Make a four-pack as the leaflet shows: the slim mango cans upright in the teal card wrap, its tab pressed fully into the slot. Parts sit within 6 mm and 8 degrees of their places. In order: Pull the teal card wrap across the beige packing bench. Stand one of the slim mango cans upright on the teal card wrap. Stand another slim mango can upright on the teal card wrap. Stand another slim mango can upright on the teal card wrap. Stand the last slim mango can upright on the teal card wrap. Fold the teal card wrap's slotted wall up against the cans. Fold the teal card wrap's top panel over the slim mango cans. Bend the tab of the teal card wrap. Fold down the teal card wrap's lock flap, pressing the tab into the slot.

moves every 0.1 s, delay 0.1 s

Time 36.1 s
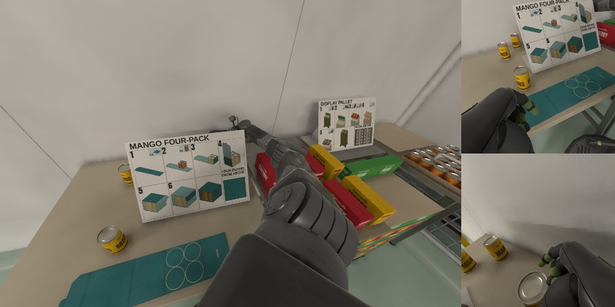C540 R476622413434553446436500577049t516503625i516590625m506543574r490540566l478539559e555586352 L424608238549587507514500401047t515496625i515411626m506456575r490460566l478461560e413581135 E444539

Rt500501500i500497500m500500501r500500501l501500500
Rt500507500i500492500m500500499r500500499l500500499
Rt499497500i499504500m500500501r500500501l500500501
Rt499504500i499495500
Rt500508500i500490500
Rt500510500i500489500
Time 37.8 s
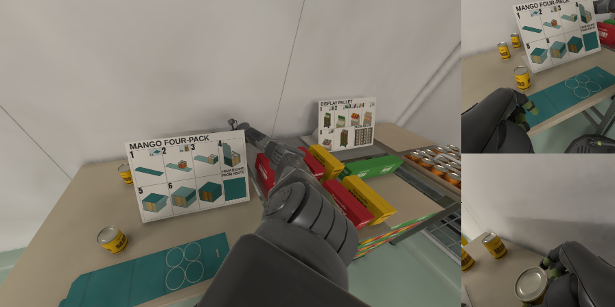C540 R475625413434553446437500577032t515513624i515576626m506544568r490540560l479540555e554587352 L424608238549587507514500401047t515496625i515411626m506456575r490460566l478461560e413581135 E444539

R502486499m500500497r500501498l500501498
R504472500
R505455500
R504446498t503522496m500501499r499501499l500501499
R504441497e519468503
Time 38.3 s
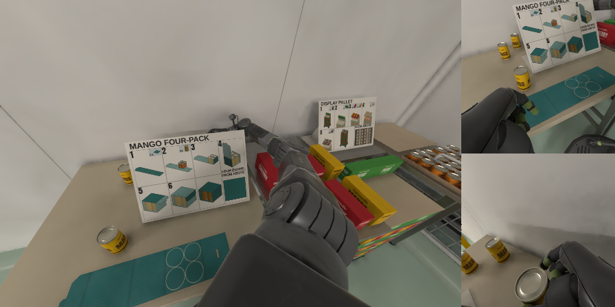C540 R476617413434553447437500577032t514513624i515576626m506544564r490541557l478541552e558583352 L424608238549587507514500401047t515496625i515411626m506456575r490460566l478461560e413581135 E444539

R504439496
R504437497m500501499r500501499
R504438496
R504438497
R503438496
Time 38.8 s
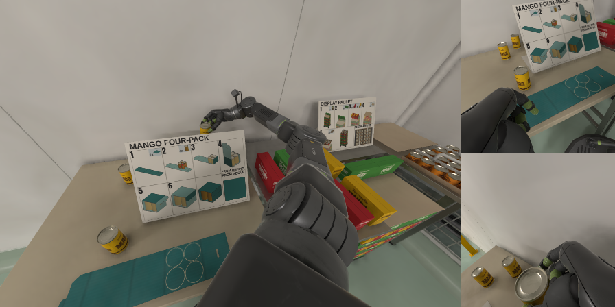C540 R478590412435553447437500577033t514514624i515576626m506545563r490542556l478542551e565569353 L424608238549587507514500401047t515496625i515411626m506456575r490460566l478461560e413581135 E444539

R503438496
R503438496
R503439496
R501440494
R497449489500499500500
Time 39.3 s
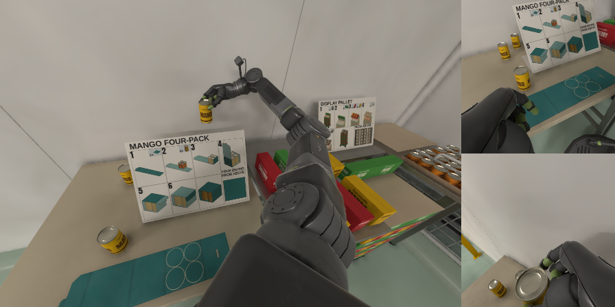C540 R480561410434553446436500577033t514514624i515576626m506545562r490543556l478542551e564563355 L424608238549587507514500401047t515496625i515411626m506456575r490460566l478461560e413581135 E444539

R491458481
R484472472500497500500t504521497r500501500
R478482463500497500500
R473493456500496500500e513497495
R469499452500496501500e516494494
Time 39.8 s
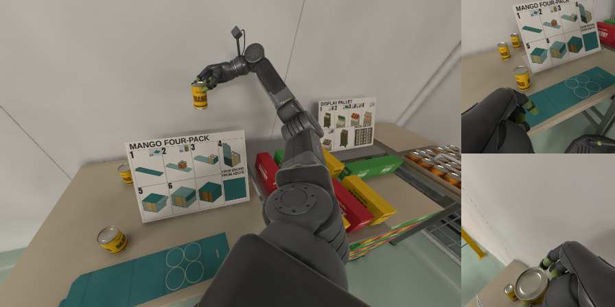C540 R474544399436554444434500575033t515513624i515576626m506545562r490543556l478542551e563561355 L424608238549587507514500401047t515496625i515411626m506456575r490460566l478461560e413582135 E444539

R468502450500495501500e510497496
R467502449499496501500e505499498
R466503449500496500500e497504501
R466503449500496500500e492506503
R466502449500495500500e487507505
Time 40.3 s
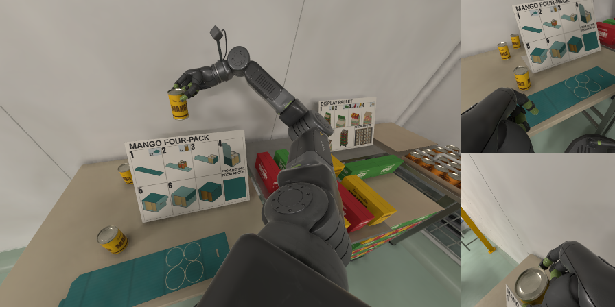C540 R461545378440553441430500571033t515513624i515576626m506545562r490543556l478542551e565560355 L424608238549587507514500401047t515496625i515411626m506456575r490460566l478461560e413581135 E444539

R466502448500495500500e483509506
R467503449500495500500
R469502452500496501500
R479501467t501521497
R491500485500499500500
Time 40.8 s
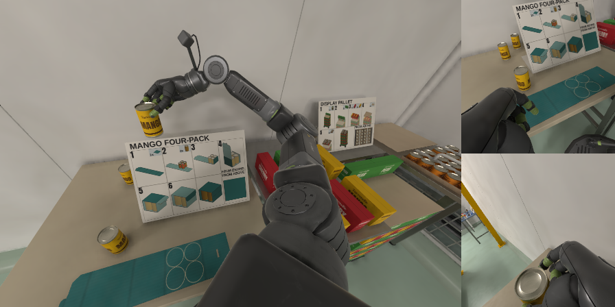C540 R446547354444553436424499566033t516513624i515576626m506545562r490543556l478542551e557565358 L424608238549587507514500401047t515496625i515411626m506456575r490460566l478461560e413582135 E444539

R499499498
hold
hold
hold
hold
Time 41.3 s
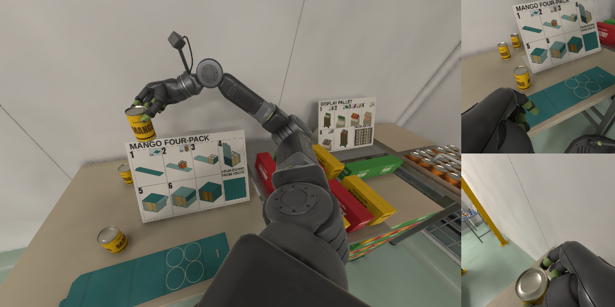C540 R443548351445553436424500565033t514513624i515576626m506545562r490543556l478542551e554565358 L424608238549587507514500401047t515496625i515411626m506456575r490460566l478461560e413582135 E444539

B500502496
B499505489
B499509480
B498513472
B498517464
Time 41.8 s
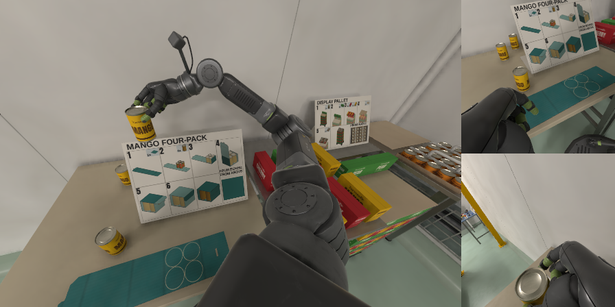C540 R443548351445553436424500565033t514513624i515576626m506545562r490543556l478542551e554565357 L424608238549587507514500401047t515496625i515411626m506456575r490460566l478461560e413581134 E444539

B497521456
B497523449
B497527442
B497530436
B497532430
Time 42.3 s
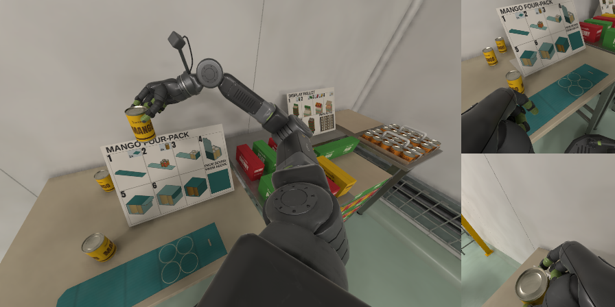C540 R443547351445553436424499565033t514513624i515576626m506545562r490543556l478542551e554565358 L424608238549587507514500401047t515496625i515411626m506456575r490460566l478461560e413581135 E444539

B497534425
B497537420
B496539417
B496540415
B496540413
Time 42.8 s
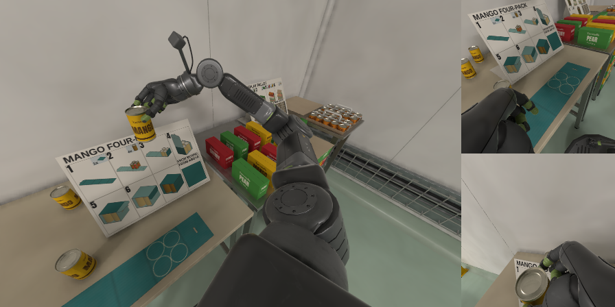C540 R443547351445553436424499565033t514513624i515576626m506545562r490543556l478542551e554565358 L424608238549587507514500401047t515496625i515411626m506456575r490460566l478461560e413582135 E444539

B497541411
B497541410
B497541411
B497540414
Rt504521497 B497540414
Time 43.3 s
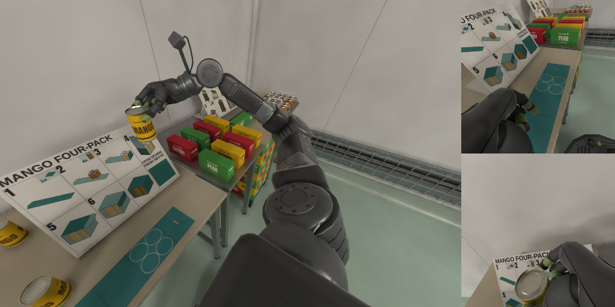C540 R443547351445553436424499565033t514513624i515576626m506545562r490543556l478542551e554565358 L424608238549587507514500401047t515496625i515411626m506456575r490460566l478461560e413582135 E444539

B496537419
R499499500 B496536422
B497535425
B497532431
B497528438
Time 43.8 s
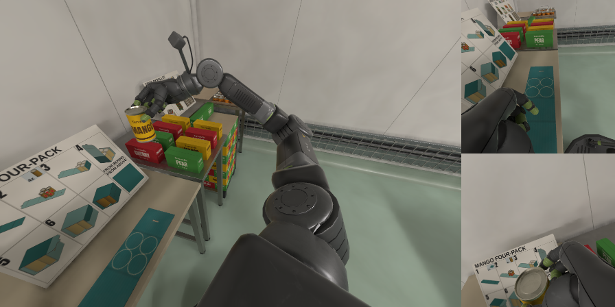C540 R443547351445553436424499565033t515513624i515576626m506545562r490543556l478542551e554565358 L424608238549587507514500401047t515496625i515411626m506456575r490460566l478461560e412582135 E444539

B497526444
B497523450
B497519458
B498516466
Rt501521497i503479495 B499513474
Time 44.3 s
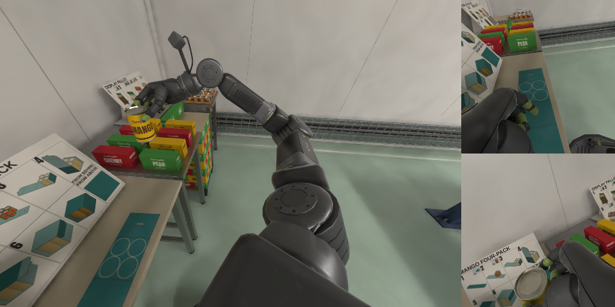C540 R443547351445553436424499565033t516513624i515576626m506545562r490543556l478542551e555565359 L424609238550587507514500401047t515496625i515411626m506456575r490460566l478461560e413582135 E444539

B499508483
B499504491
hold
hold
hold
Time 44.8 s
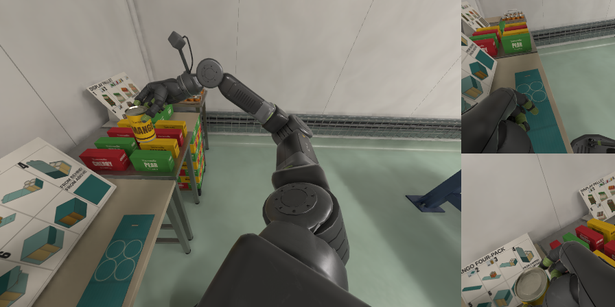C540 R443547351445553436424499565033t514513624i515576625m506545562r490543556l478542551e555565358 L424609238550587507514500401047t515496625i515411626m506456575r490460566l478461560e413582135 E444539

hold
hold
E502500
E517504
E545510
Rt503522496 E579518
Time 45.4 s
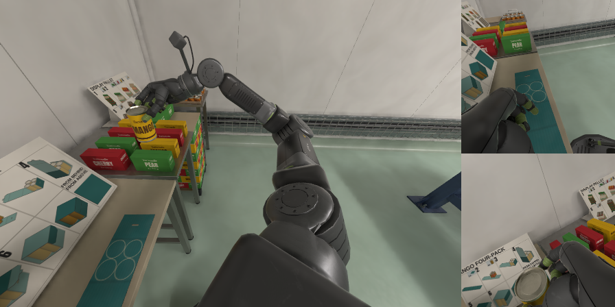C540 R445547351444553436425499566033t514513624i515576625m506545562r490543556l478542551e556565358 L424608239550587506513500401047t515496625i515411626m506456575r490460566l478461560e412581136 E444539

E613525
E638530
Rt503521497 E652533
E654534
E642532
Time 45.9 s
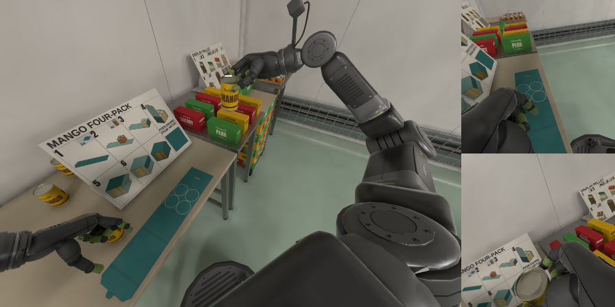C548 R516545366419553475470500596033t515513624i515576625m506545562r490543556l478542551e614563313 L440606281546587479459500409047t515496625i515411626m506456575r490460566l478461560e375579200 E476546

E619527
E587519
hold
hold
hold
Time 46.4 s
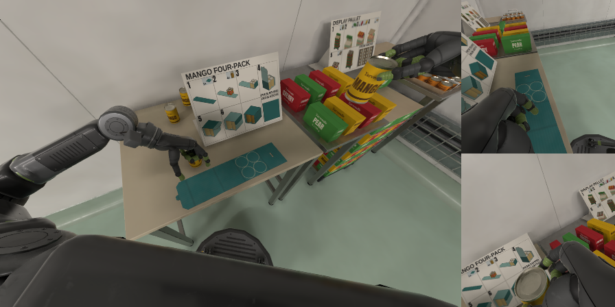C555 R588543338419553525529500596033t515513624i515576625m506545562r490543556l478542551e640561239 L478604311526587457415500447047t515496625i515411626m506456575r490460566l478461560e379577279 E510553

hold
hold
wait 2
R489518498500496500500
R478537496500493500500
R470551494500490500500
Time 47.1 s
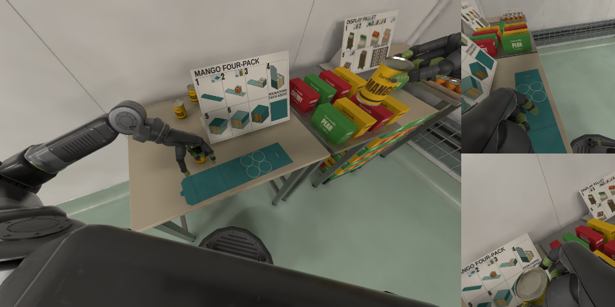C556 R591544336420553526531499595033t515513624i515576625m506545562r490543556l478542551e640561235 L480604312525587457414500450047t515496625i515411626m506456575r490460566l478461560e380577283 E512554

R470551494500490500500
R470551494500489500500
R470551495500489500500
R469551495500489500500t504522497
R470551495500490500500
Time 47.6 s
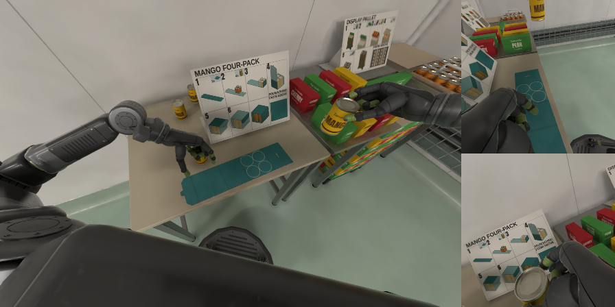C556 R575571333416553511512499599033t515513624i515576625m506545562r490543556l478542551e639570233 L480604312525587457414500450047t515496625i515411626m506456575r490460566l478461560e380577283 E512554

R469551494500490500500
R470551494500490500500
R470551494500490500500e489527509
R470550495500490500500e488527510
R470547496500490500500
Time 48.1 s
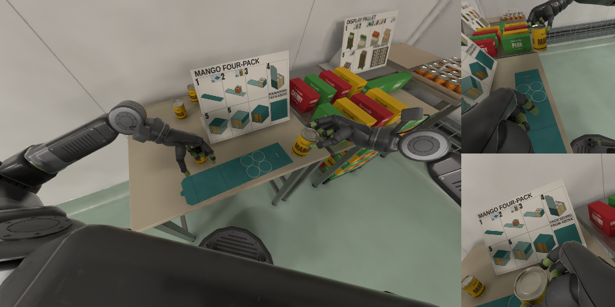C556 R563593330415553499498499600033t516513625i515576625m506545562r490543556l478542551e635581235 L480604312525587457414500450047t515496625i515411626m506456575r490460566l478461560e380577283 E512554

R471542498500491500500
R472534501500493500500
R472528503500495500500t501522496
R473520506500497500500
R475515507500498499500
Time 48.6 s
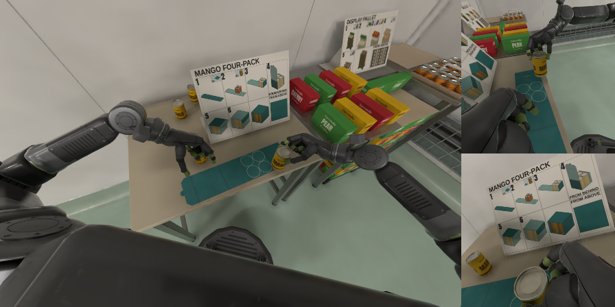C556 R549612329416553487484499599033t516513625i515576625m506545562r490543556l478542551e628593241 L480604312525587457414500450047t515496625i515411626m506456575r490460566l478461560e380577283 E512554

R484507506
hold
R500499500500500500500t503521497
hold
hold
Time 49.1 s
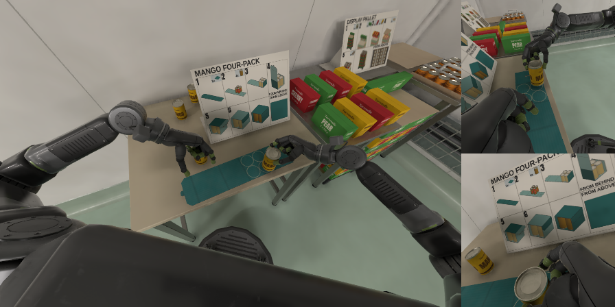C556 R542617331417553485483500598033t515513624i515576625m506545562r490543556l478542551e624597246 L480604312525587457414500450047t515496625i515411626m506456575r490460566l478461560e380577283 E512554

hold
hold
hold
R501499500
R502499499
hold
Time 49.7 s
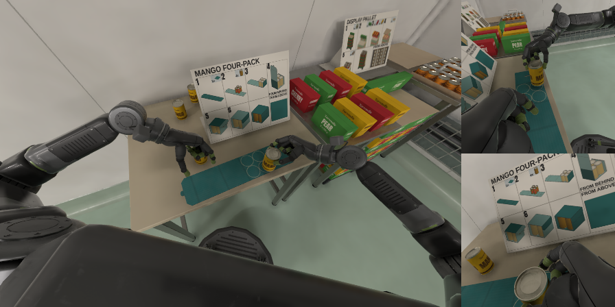C556 R542617331417553485482500598033t515513625i515576625m506545562r490543556l478542551e624597246 L480604312525587457414500450047t515496625i515411626m506456575r490460566l478461560e380577283 E512554

hold
hold
R494503502
R489508504
R489509504
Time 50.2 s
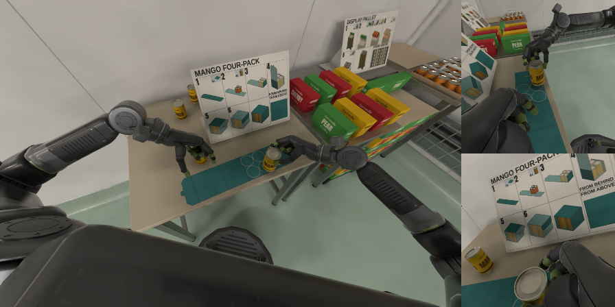C556 R542617331417553485482500598033t515513625i515576625m506545562r490543556l478542551e624597246 L480604312525587457414500450047t515496625i515411626m506456575r490460566l478461560e380577283 E512554

R495507502
hold
hold
R500499499
hold
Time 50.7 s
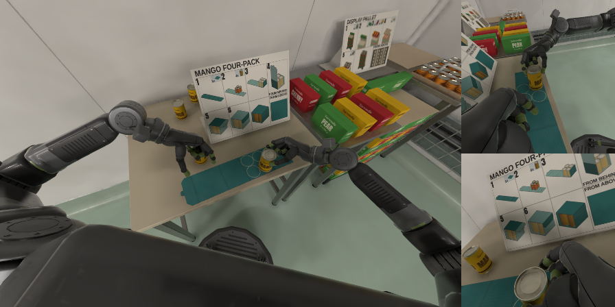C556 R540620332417553485482500598033t515513625i515576625m506545562r490543556l478542551e622599247 L480604312525587457414500450047t515496625i515411626m506456575r490460566l478461560e380577283 E512554

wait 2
Rt502520497i502481496
Rt501517498i501486498m500500501
Rt501503502i500502502m500499504r500499501
Rt500489502i500520501m500499506r500500503l501499502
R500500500t500476498i501526498m500498508r500499504
Rm500499508r500498507l500499504
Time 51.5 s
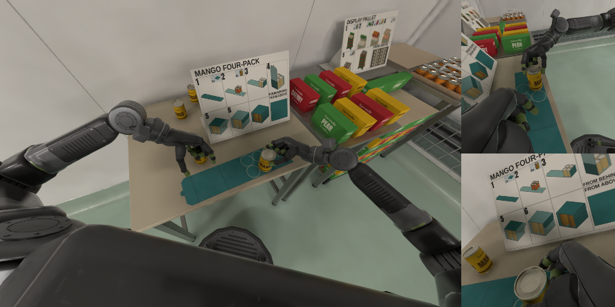C556 R539620332417553485482499598038t516511626i515583628m506544566r490543557l478542552e622599247 L480604312525587457414500450047t515496625i515411626m506456575r490460566l478461560e380577283 E512554

Rt499485497i500511497r500499504l500499503
Rt500494499l501497504
Rr500500502l501498503
Ri500501500
R501497500t500502501i500492502r500499503l500501502 L499499502500499500500t500501500i500498500
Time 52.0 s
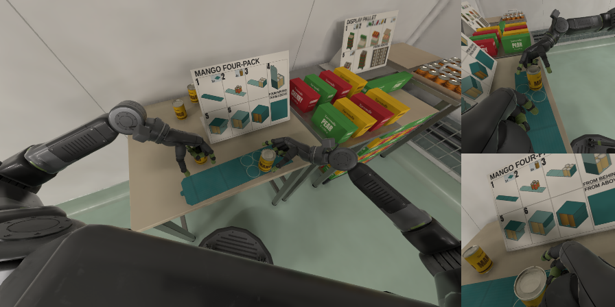C556 R539620332417553485482500598072t515488623i515605624m506543574r490541564l479538558e622599247 L480604312525587457414500450047t515496625i515411626m506456575r490460566l478461560e380577283 E512554

R503485500501499500500t500508501i500489501 L494500514500493500500
R505473501502498499500t500511501i500489501 L489502528500486500500t500502500i500497500
R508470506504494496500t500509502i500497500 L485504538500482500500t500502500
R511477512506491493500t500506502i500500501m500500499r500500499 L484505540500481500500t500503500i500497500
R514484517509487492500t500496499i500499499m500500501r499500500 L484506540500480500500
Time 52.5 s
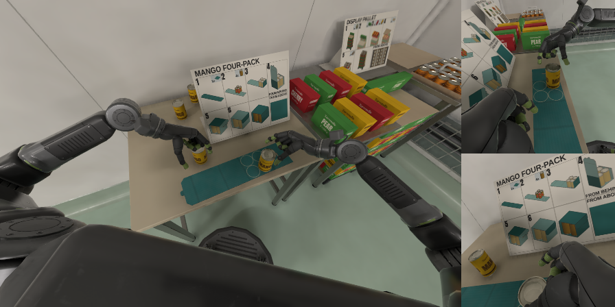C556 R542612333419556483478497597055t515499626i515594626m506543574r490540566l479539559e624596249 L476605322532586461423500436051t515498625i515408626m506456575r490460566l478461560e379575282 E512554

R515489518511485491500t500499498i500495497m500500501r499500500 L485507540500480500500t500503500i500498500
R515491518511484490500t500505498i500492492r500500501 L485509540501480500500
R514492517511485490500t500509495i500496495 L486509537501482500500i500499500
R513494516511485490500t500511489i500496492 L490506524501488500500
R513496515511485490500t500508496i500496498m500500499r500500499 L496502510
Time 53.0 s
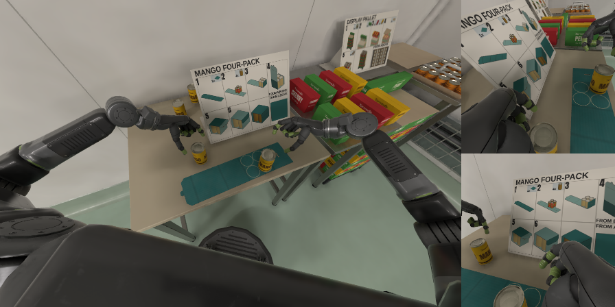C556 R549608341434571477455486588044t516506622i515586620m506543575r490540567l479539559e621593260 L469609341543586473446500416056t515502625i515405626m506456575r490460566l478461560e378575280 E512554

R511499514511485490500t500508503i501490495m500500497r500500497l500500498
R511501512511485490500t500499501i500497494m500500499r500500499l500500501
R510503511512484490500t500501491i500499492m500500501r500500501l500500501
R510504511512485490500t499499491i500500494 L500499499
R509505511511485490500t499501492
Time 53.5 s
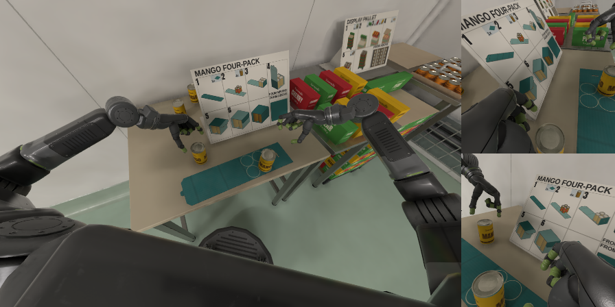C556 R554609347452585477432481571034t516513615i516579610m506543574r490540566l478539560e617590270 L469610342543586474448500414056t515502625i515405626m506456575r490460566l478461560e378575280 E512554

R509505510511485490500t500503494i500497499
R509505510511484489500t501504495i500498500
R510505510511485489500t501504497i500496500
R510505510511485490500t501504499
R510505510511485490500t500502500
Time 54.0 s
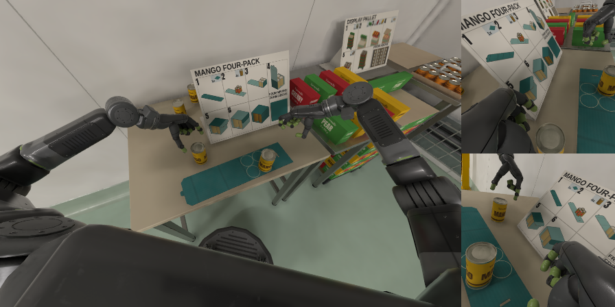C556 R559612353472595483414483548027t516517607i516574608m506543574r490540566l478539560e613586278 L469610342543586474448500414056t515502625i515405626m506456575r490460566l478461560e378575280 E512554

R509505510512484490500t501505499i501495498m500500498r500500498l501500498
R509505510512485490500t501504500i501496500m500500499r500500499l501500500
R509505509511485490500m500500501r500500501e496489510
R509505508510486490500t500502500m500500501r500500501l500500501
R507503505507490493500t500502500
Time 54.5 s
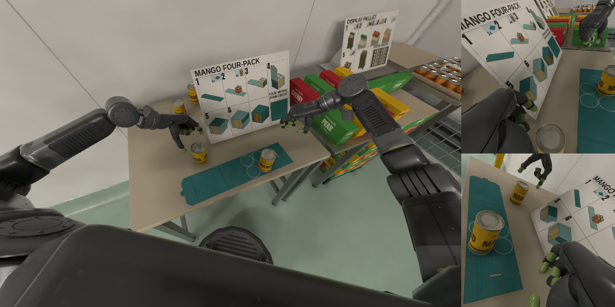C556 R564615358490599496403492523019t517522607i517569608m506543574r490540566l479539560e609582283 L469610342543586474448500414056t515502625i515405626m506456575r490460566l478461560e378575280 E512554

R504501502t500501499i500497499m500500499r500500499l500500499
Rt500501500i499500500m500501500r500500499l500500499
Rm500500501r500500501l501500500
Rm500500501r500500501l500500501
Ri500501500
hold
R500499498 L501498498
hold
